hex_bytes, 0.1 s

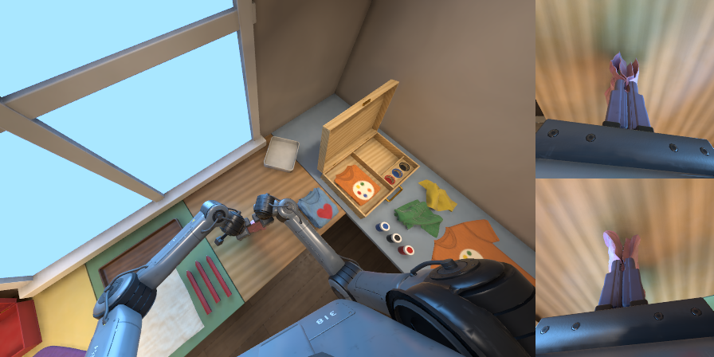R -25 833 155, -7 100 -4, 48 0 -88, 5. L -108 832 111, 7 100 4, -48 0 88, 4. Base. Head -25 67. Camera 966, 0 92 40, 100 0 0

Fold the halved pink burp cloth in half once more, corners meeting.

7FF7D28077F37FC79BEE37FE8058037F880079FFE0800800800800800
